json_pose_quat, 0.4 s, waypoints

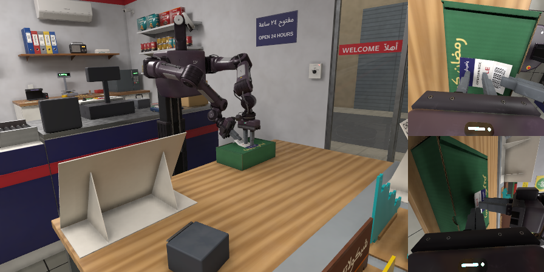R 498 4 105, 87 -2 -50, 50 -1 87, 0. L 566 3 100, 0 1 -100, -100 2 0, 28. Base. Camera 1405 -1053 493, -72 64 -25, 67 74 -5
{"right": {"position": [0.498, 0.004, 0.105], "rotation": [0.357, 0.619, 0.605, 0.351], "gripper": 0.000}, "left": {"position": [0.566, 0.003, 0.100], "rotation": [0.002, -0.700, 0.714, 0.005], "gripper": 0.028}, "base": [0.000, 0.000, 0.000]}

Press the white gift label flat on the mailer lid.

{"right": {"position": [0.498, 0.005, 0.105], "rotation": [0.355, 0.620, 0.607, 0.348], "gripper": 0.016}, "left": {"position": [0.566, 0.003, 0.092], "rotation": [0.001, -0.700, 0.714, 0.002]}}
